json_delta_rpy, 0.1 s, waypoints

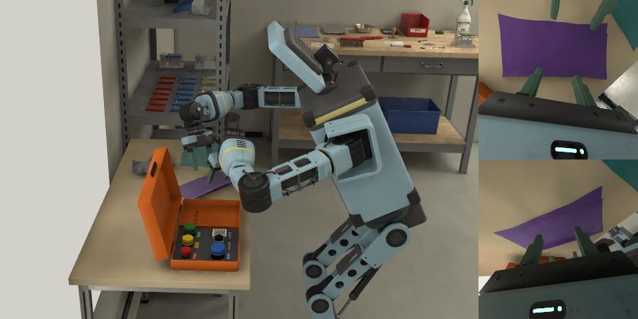R 545 -58 57, -26 36 -90, -81 -58 0, 61. L 487 36 56, 26 -34 -90, -81 -58 -1, 58. Base. Camera 379 2057 1052, 1 -91 -41, -100 -3 3

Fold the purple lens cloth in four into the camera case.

{"right": {"position": {"x": 2.5, "y": 4.5, "z": -5.3}, "rotation": {"roll": 0.3, "pitch": 0.8, "yaw": 4.4}}, "left": {"position": {"x": 1.6, "y": -6.6, "z": -5.0}, "rotation": {"roll": -1.1, "pitch": -0.3, "yaw": 4.2}, "grip": 0.55}, "base": {"forward": -0.1, "left": -0.2, "turn_left": 0.0}}
